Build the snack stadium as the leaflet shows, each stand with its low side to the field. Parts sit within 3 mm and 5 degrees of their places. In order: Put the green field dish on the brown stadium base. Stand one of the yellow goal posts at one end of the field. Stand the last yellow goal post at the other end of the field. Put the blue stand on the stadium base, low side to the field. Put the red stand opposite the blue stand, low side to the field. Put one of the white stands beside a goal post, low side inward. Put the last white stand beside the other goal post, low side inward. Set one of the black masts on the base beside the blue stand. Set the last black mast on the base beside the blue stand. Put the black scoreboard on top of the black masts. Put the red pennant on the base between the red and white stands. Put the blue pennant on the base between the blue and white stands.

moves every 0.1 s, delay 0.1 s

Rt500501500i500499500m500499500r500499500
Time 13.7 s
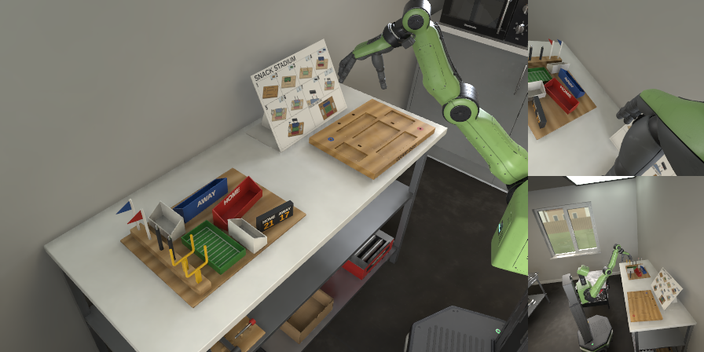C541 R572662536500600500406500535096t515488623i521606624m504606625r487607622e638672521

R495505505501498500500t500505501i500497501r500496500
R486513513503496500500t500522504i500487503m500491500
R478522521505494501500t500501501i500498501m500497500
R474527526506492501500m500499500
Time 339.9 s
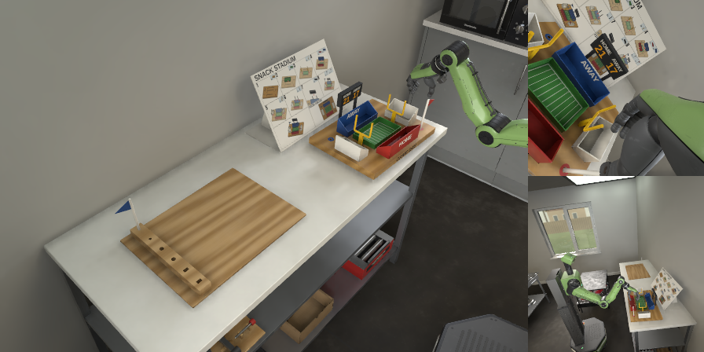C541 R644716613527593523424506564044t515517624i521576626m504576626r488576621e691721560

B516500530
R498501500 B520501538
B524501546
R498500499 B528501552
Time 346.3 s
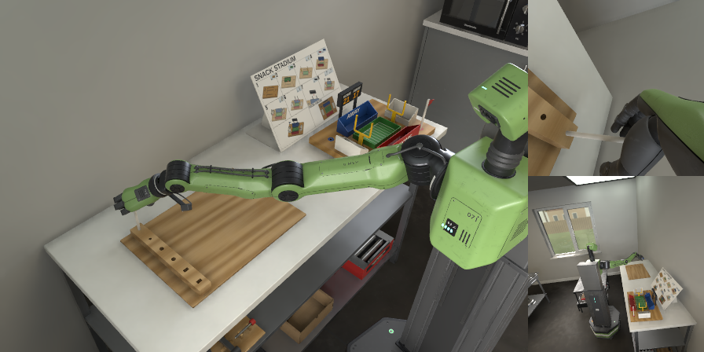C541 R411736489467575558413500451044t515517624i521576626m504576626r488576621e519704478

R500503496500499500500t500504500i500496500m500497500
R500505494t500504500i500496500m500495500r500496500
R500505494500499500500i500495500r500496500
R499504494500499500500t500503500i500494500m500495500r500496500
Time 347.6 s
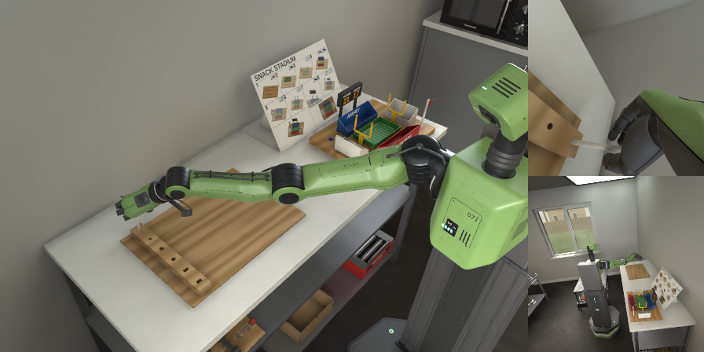C541 R410739486465575557414499449017t515530624i521561625m504562625r488564621e519705477

Rt500503500i500495500m500495500r500496500
Rt500503500i500494500m500495500r500496500
Rt500503500i500494500m500495500r500496500
Rt499503501m500495500r500501500
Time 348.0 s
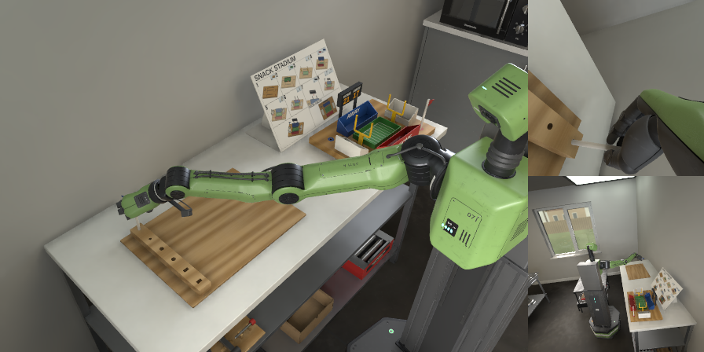C541 R410739486465575557414499449007t516534624i521555626m504556625r488559621e519705477

Rt499503501i500499500m500495500
Rt500501500i500499499m500499499r499500500
Rt501504498i499495498m501498498r499500500
Rt501508497i499493498m501497498r500499500
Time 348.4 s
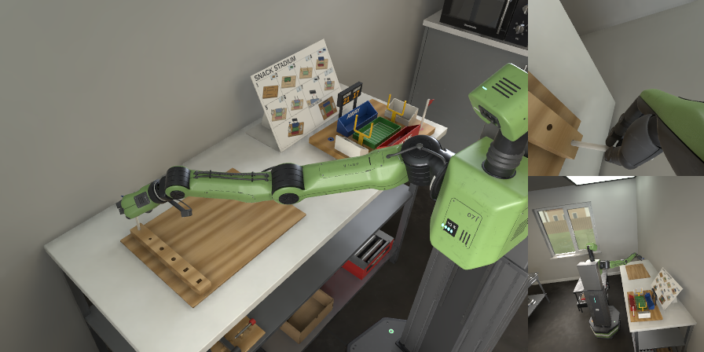C541 R410739485465575557414499448002t515536625i521552626m503554626r488560621e519705477

R500499501
R500494500m500496498
R501488500m500495498
R502481498499501500500t500507497m500494497r500499500
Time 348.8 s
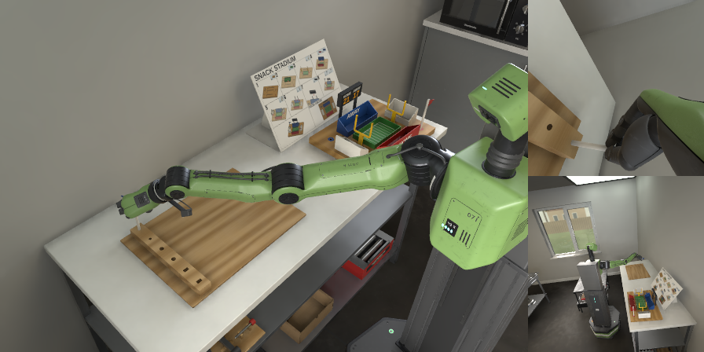C541 R410739486466575557414500449000t516538624i521549625m504554626r487559622e519704477

R505479494498502499500t500506498i500498499
R512478483495504498500
R521481473492506496500t499506499i500496499m501496499r500499500
R528484469491508495500t499507498
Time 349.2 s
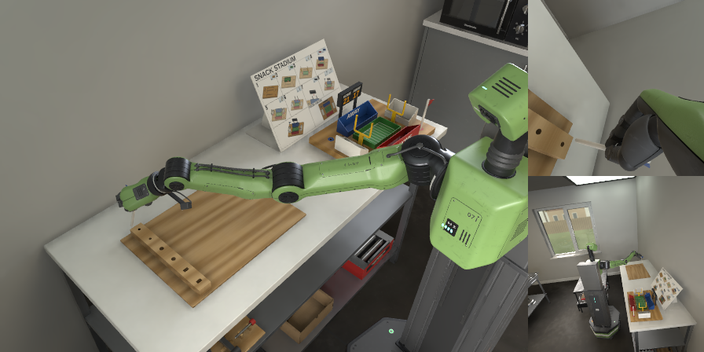C541 R413730483468577555413499451000t516538624i521548625m503552625r487558622e519705477

R533486469491508495500t499508498i499495498
R536488471491508496500t500510497i499495498m500496498r500499500
R539490473492509496500t500511496
R540491476492509495500t500512496i500494498m500495498r500499500
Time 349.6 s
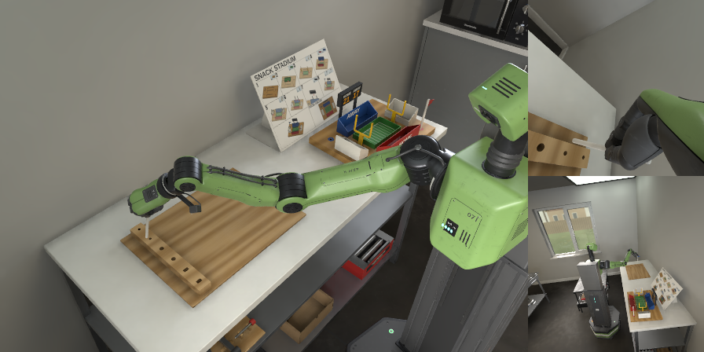C541 R426724469479586547408499462000t516537624i521547624m504552626r487557621e522712475

R540493478493508495500r500499500
R537494481494508496500
R531496486495507496500r500499500
R519498493
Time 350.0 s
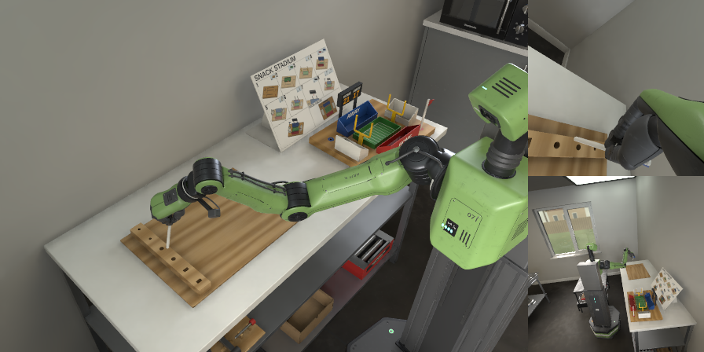C541 R443721460489591540404500473000t516538624i522547625m503552626r487556621e524719474

R507500497r500499500
hold
Rr500499500
R502499501
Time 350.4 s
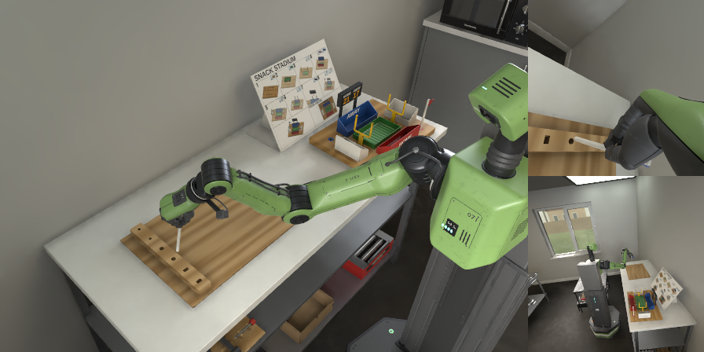C541 R448721458493592538403502476000t516538624i522547625m503552626r487555621e525720473

R512497504501501502500r500499499
R522496508502502504500
R528495510503502504500r500499500
R529495510503502503500r500501500
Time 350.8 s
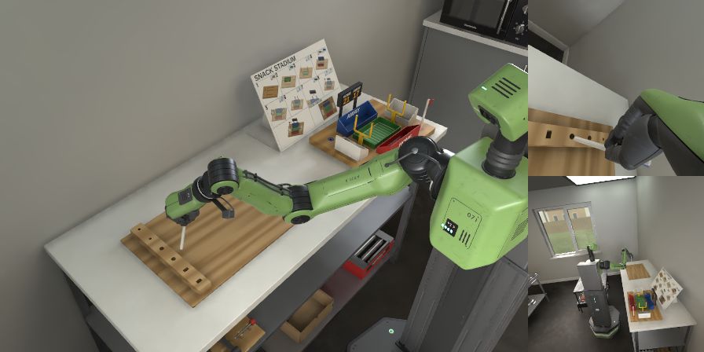C541 R453720459491591539403500477000t516538624i522547625m503552626r488554621e527723476

R519497506502501502500
Rr500499500
Rr500500501
hold
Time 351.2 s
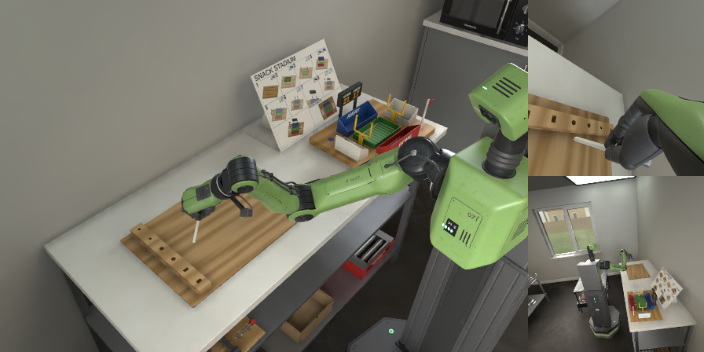C541 R461718462488590542402497479000t516538624i522547625m503552626r488554621e529726481

Rr500499500
hold
B500500498
B500500491
Rr500499500 B500500481
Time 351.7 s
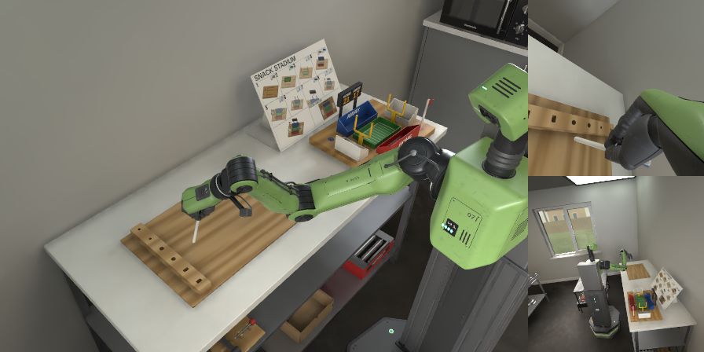C541 R461719462488590542402497479000t516538624i522547625m503552626r487553621e529726481

B500500470
B500500460
R501499501r500499500 B500500451
B500500444
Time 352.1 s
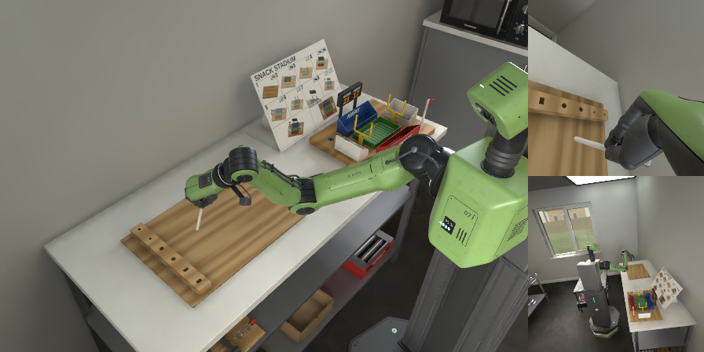C541 R462719476492590543401497487000t516538624i522547625m503552626r487552621e532726490

R501500501500500500500 B500500437
R500500501r500499500 B500500431
B500500426
B500500422
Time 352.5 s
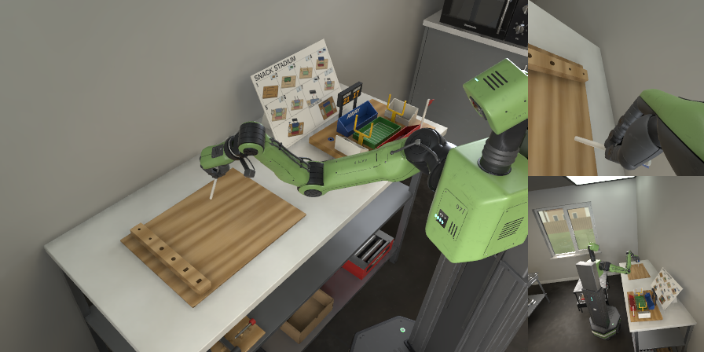C541 R470719509500590544400497505000t516538624i522547625m503552626r487551621e541726509

R501500500r500499500 B500500419
B500500417
B500500417
Rr500499499 B500500418
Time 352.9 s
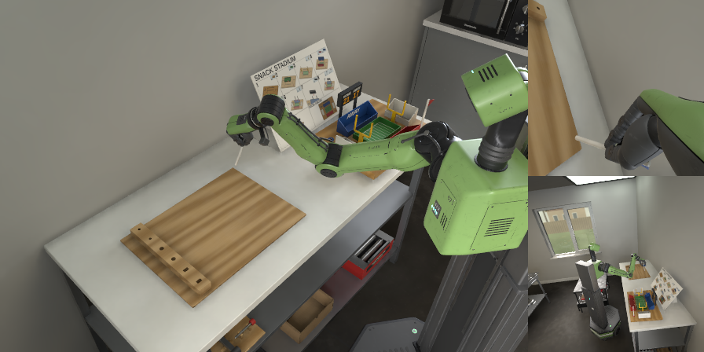C541 R489719547510590543404497529000t516538624i522547625m503552626r487551621e558726531

B500500421
B501500425
B501500430
B500500435
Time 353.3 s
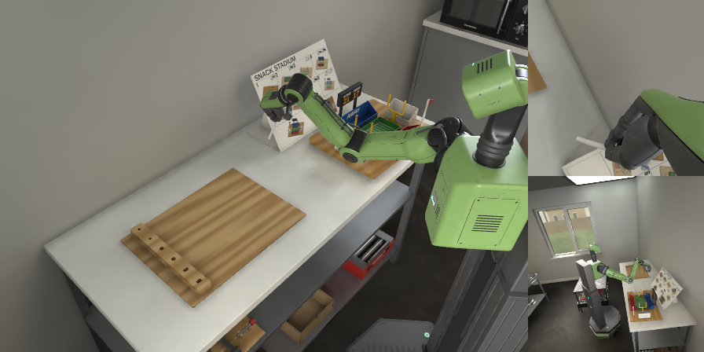C541 R517719580520590539414497550000t516538624i522547625m503552626r487550621e580726548

B500500443
B500500451
R500499499 B500500459
B500500468
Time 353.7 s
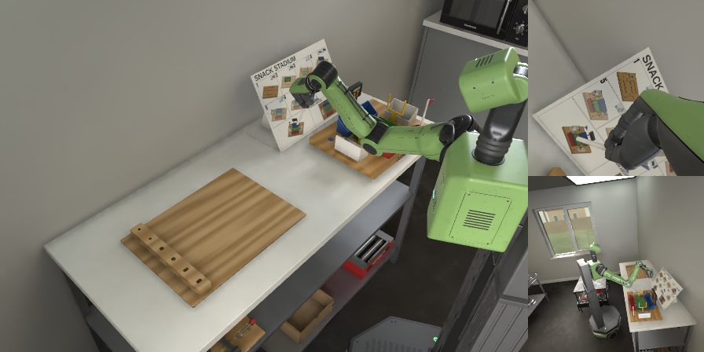C541 R541718599526590535424497564000t516538624i522547625m503552626r487550621e598726557

R499500499 B500500478
B500500489
R499500499 B498500500
B494500512
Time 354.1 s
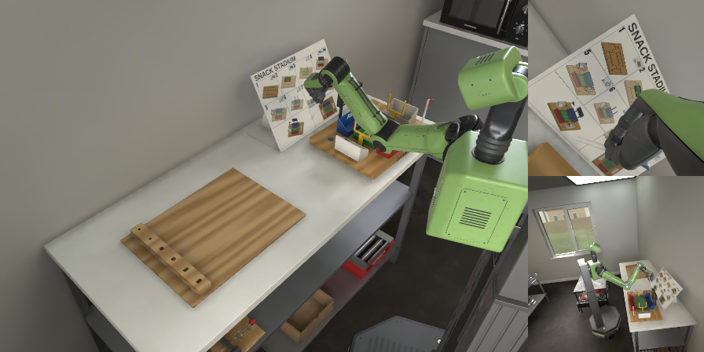C541 R552719606529590533428497570000t516538624i522547625m503552626r487550621e605726559

B488500525
R501499499 B481500539
R500499499 B475499551
B470498561
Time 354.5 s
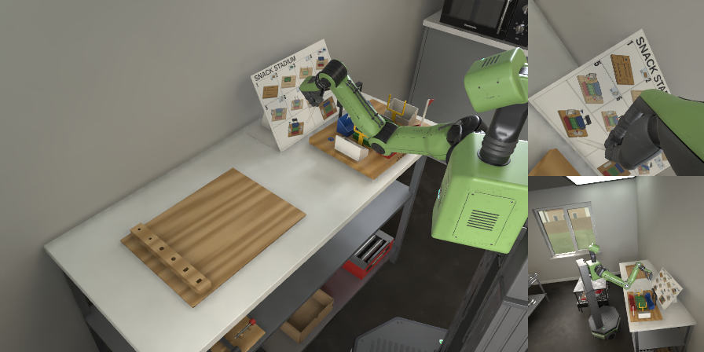C541 R547719598527590535424497565000t516538624i522547625m503552626r487550621e603726555

R500499498500499500500 B466498568
R500499499 B463498573
B461497578
B461497580
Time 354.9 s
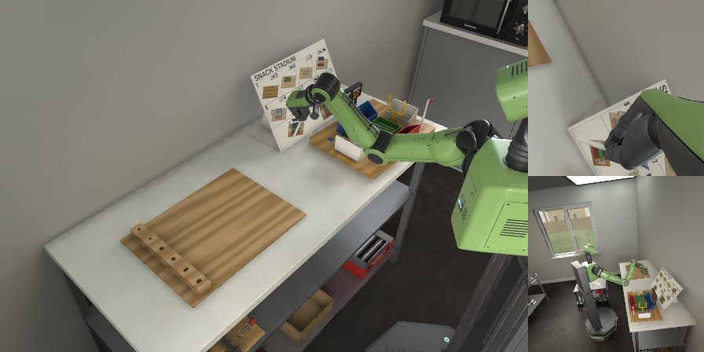C541 R533719574519590539413498549000t516538624i522547625m503552626r487550621e596726542

R500500499 B461497578
B462497574
B465497569
B469498561
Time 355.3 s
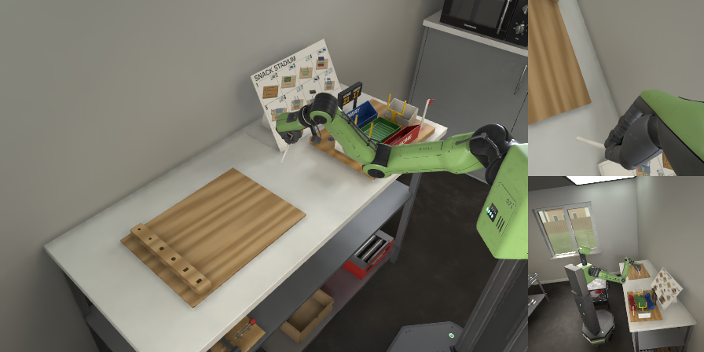C541 R523719541510590543404497527000t516538624i522547625m503552626r487550621e592726525

B473498551
R499500501 B479499540
B485499529
R499500501 B492499516
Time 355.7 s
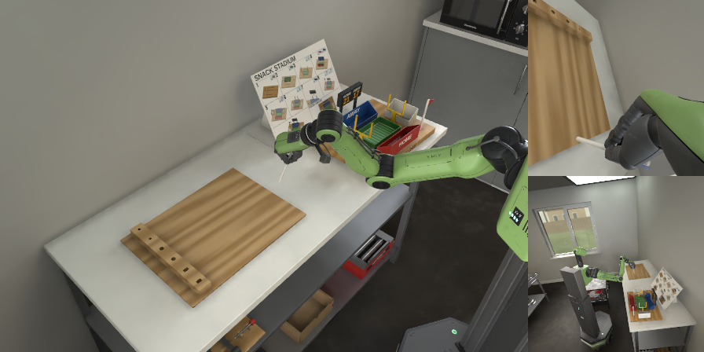C541 R521718518503590544401497511000t516538624i522547625m503552626r487550621e592726514

R499501501500501500500
hold
R500501500500500500500
hold
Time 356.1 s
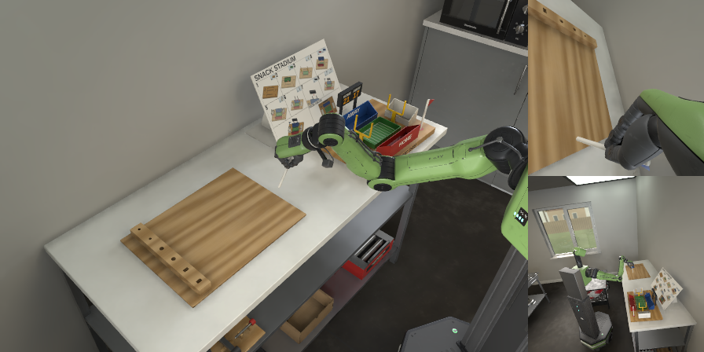C541 R521718515502590544400497509000t516538624i522547625m503552626r487550621e592726512

hold
hold
hold
R499503515500505498500 B500500500
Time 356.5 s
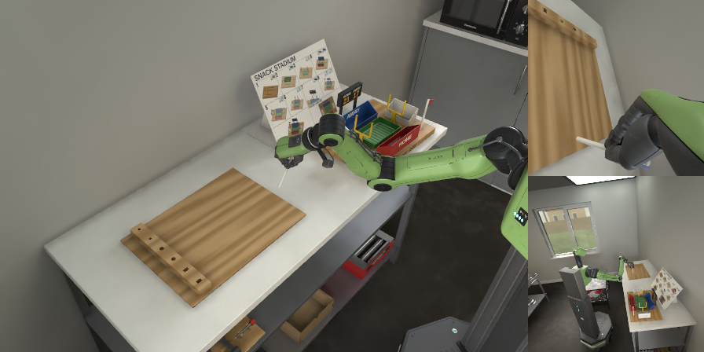C541 R521718515502590544400497509000t516538624i522547625m503552626r487550621e592726512

R499506532500510495500
R500508545500514494500
R502509550499516494500
R505509553499518494500
